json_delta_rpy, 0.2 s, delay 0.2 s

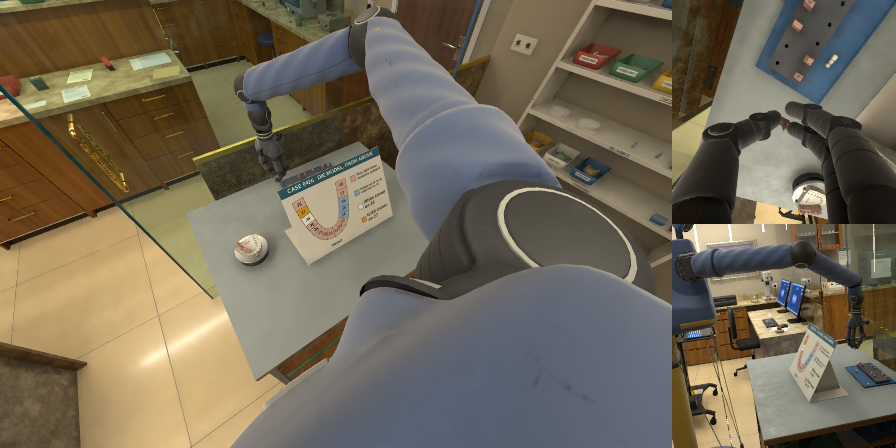R 873 -463 1001, -5 1 -100, -97 -24 5, 5, tips 0 -15 176, 15 10 177, -15 15 178. Base. Head -45 52. Camera 112 -62 1728, 43 -43 -79, -71 -71 0

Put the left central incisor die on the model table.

{"arm": {"position": {"x": -22.6, "y": 40.5, "z": 3.1}, "grip": 0.00}}
